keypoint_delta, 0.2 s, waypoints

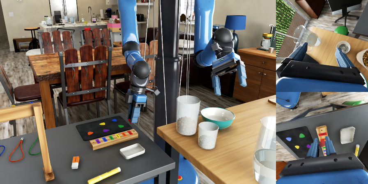R -28 482 945, -18 98 -8, 45 1 -89, 24. L 332 294 819, -3 71 -70, -60 55 58, 94. Camera 572, 0 35 94, 100 1 0

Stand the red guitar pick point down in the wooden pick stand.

R517513506471489483466490491 L500500500
